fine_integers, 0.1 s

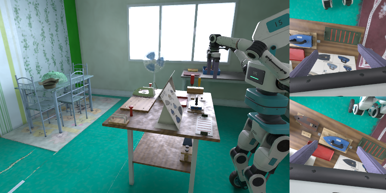R 336 -381 398, 0 0 -100, 0 100 0, 128. L 438 -50 396, 0 0 -100, 0 100 0, 128. Base. Camera 915 1285 679, 1 -95 -32, -100 -1 0
33599,-38122,39785,24,31414,3,12800,43762,-4965,39644,24,-31413,12,12800,0,0,0

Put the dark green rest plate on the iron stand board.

33641,-38213,39785,161,31413,3,12800,43782,-4964,39685,23,-31415,8,12800,1,0,0
